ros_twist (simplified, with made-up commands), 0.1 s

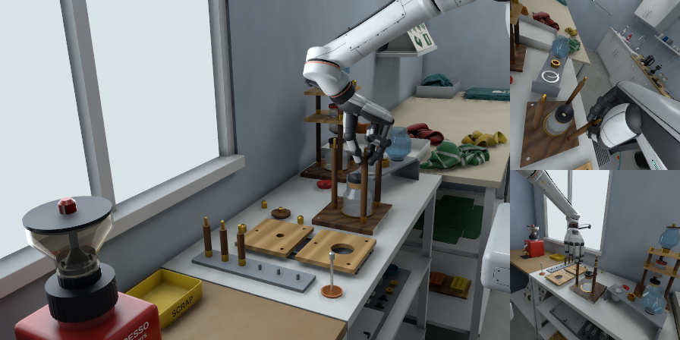R 516 -101 209, 1 -1 -100, -64 -77 0, 7, tips 21 52 176, 34 80 178, 9 80 177, -15 61 79, -31 59 72. Base. Camera 121 1099 593, 50 -81 -31, -86 -51 -5

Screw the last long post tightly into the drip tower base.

twist: {linear: {x: 0.003, y: -0.007, z: -0.001}, angular: {x: 0.04, y: -0.02, z: -1.99}}
gripper: {position: 0.000}
thumb: {thumb_x: 0.000, thumb_y: 0.000, thumb_z: 0.000}
index: {index_x: 0.000, index_y: 0.000, index_z: 0.000}
middle: {middle_x: 0.000, middle_y: 0.000, middle_z: 0.000}
ring: {ring_x: 0.000, ring_y: 0.000, ring_z: 0.000}
little: {little_x: 0.000, little_y: 0.000, little_z: 0.000}
cmd_vel: {linear: {x: 0.000, y: 0.000}, angular: {z: 0.00}}
